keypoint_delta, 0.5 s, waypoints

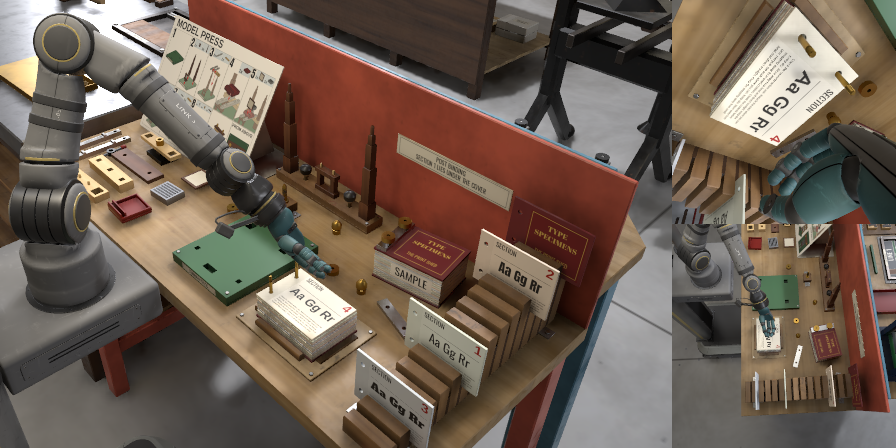R -8 730 848, 70 18 -69, 25 85 47, 9, tips 13 28 104, 18 50 105, 3 51 105. Base. Camera 1765, 2 60 80, 100 -3 0

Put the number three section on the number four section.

R525512443499508500515497518t500501501i500500500m500500500
